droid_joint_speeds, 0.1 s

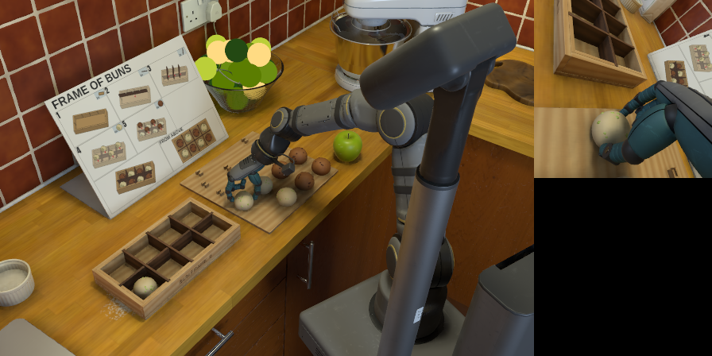R joints 24 23 35 105 29 40 -80, 482 144 34, 0 0 -100, 40 92 0, 26, tips 12 12 104, 13 65 105, 5 37 58. Torso joints 524. Base. Camera -422 614 927, 67 -39 -63, -51 -86 0

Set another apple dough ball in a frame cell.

[0.00, -0.10, 0.00, -0.05, -0.01, 0.12, 0.08, 0.86, 0.000, 0.000, 0.000, 0.000, 0.000, 0.000, 0.000, 0.000, 0.000, 0.000, 0.000, 0.000, 0.00]
